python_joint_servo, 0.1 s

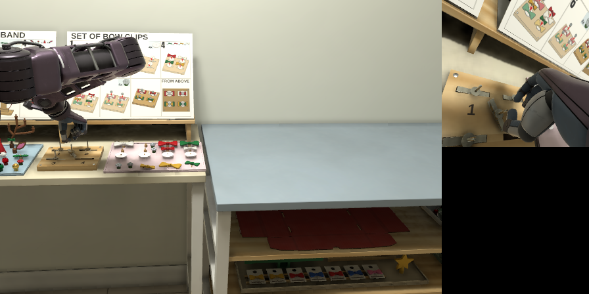R joints 91 20 -119 119 40 -81 120, 443 -6 60, 0 0 -100, 99 -10 0, 6, tips 14 26 90, 15 53 92, 6 36 62, -8 34 55, -18 33 50. Torso joints 613. Base. Camera -618 -817 578, 88 28 -38, 31 -95 3
arm.servo_j([1.585, 0.342, -2.073, 2.085, 0.707, -1.407, 2.087])
arm.gripper.move(0.006)
arm.move_thumb(0.014, 0.026, 0.090)
arm.move_index(0.015, 0.053, 0.092)
arm.move_middle(0.006, 0.036, 0.062)
arm.move_ring(-0.008, 0.034, 0.055)
arm.move_little(-0.018, 0.033, 0.050)
torso.move(0.613)
base.move(0.000, 0.000, 0.000)

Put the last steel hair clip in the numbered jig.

arm.servo_j([1.588, 0.308, -2.144, 2.060, 0.680, -1.364, 2.142])
arm.move_thumb(0.014, 0.025, 0.090)
arm.move_ring(-0.008, 0.034, 0.056)
arm.move_little(-0.017, 0.033, 0.050)
torso.move(0.614)
